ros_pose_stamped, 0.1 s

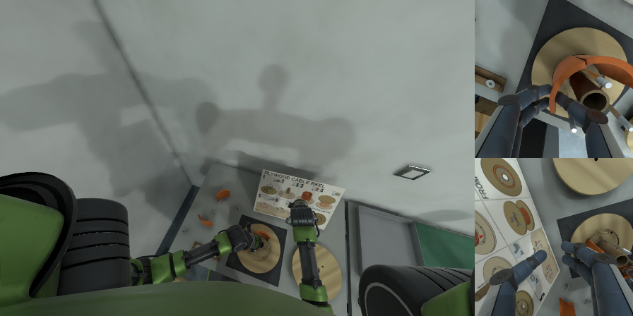R 357 -222 188, 0 0 -100, -94 34 0, 22, tips 0 -20 146, 12 19 147, -12 19 147. L 210 -30 105, -1 4 -100, 18 -98 -4, 2, tips 0 8 145, 12 -11 146, -12 -11 147. Base. Camera 100 11 1033, 55 9 -83, 15 -99 0
right_pose: {position: {x: 0.3568, y: -0.2216, z: 0.1885}, orientation: {x: -0.573, y: 0.820, z: 0.001, w: 0.002}}
right_gripper: {position: 0.0216}
right_thumb: {thumb_x: 0.0000, thumb_y: -0.0197, thumb_z: 0.1455}
right_index: {index_x: 0.0115, index_y: 0.0191, index_z: 0.1468}
right_middle: {middle_x: -0.0115, middle_y: 0.0190, middle_z: 0.1469}
left_pose: {position: {x: 0.2096, y: -0.0299, z: 0.1047}, orientation: {x: -0.996, y: -0.090, z: 0.002, w: 0.022}}
left_gripper: {position: 0.0018}
left_thumb: {thumb_x: 0.0000, thumb_y: 0.0080, thumb_z: 0.1451}
left_index: {index_x: 0.0115, index_y: -0.0111, index_z: 0.1456}
left_middle: {middle_x: -0.0115, middle_y: -0.0106, middle_z: 0.1466}
base: {forward: 0.0000, left: 0.0000, turn_left: 0.000}

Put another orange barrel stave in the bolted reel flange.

right_pose: {position: {x: 0.3568, y: -0.2217, z: 0.1884}, orientation: {x: -0.573, y: 0.820, z: 0.001, w: 0.001}}
right_gripper: {position: 0.0217}
right_thumb: {thumb_x: 0.0000, thumb_y: -0.0196, thumb_z: 0.1455}
right_index: {index_x: 0.0115, index_y: 0.0194, index_z: 0.1469}
right_middle: {middle_x: -0.0115, middle_y: 0.0191, middle_z: 0.1471}
left_pose: {position: {x: 0.2097, y: -0.0302, z: 0.1017}, orientation: {x: -0.996, y: -0.090, z: 0.002, w: 0.022}}
left_gripper: {position: 0.0004}
left_thumb: {thumb_x: 0.0000, thumb_y: -0.0009, thumb_z: 0.1412}
left_index: {index_x: 0.0115, index_y: -0.0036, index_z: 0.1425}
left_middle: {middle_x: -0.0115, middle_y: -0.0018, middle_z: 0.1437}
base: {forward: -0.0001, left: 0.0000, turn_left: 0.000}
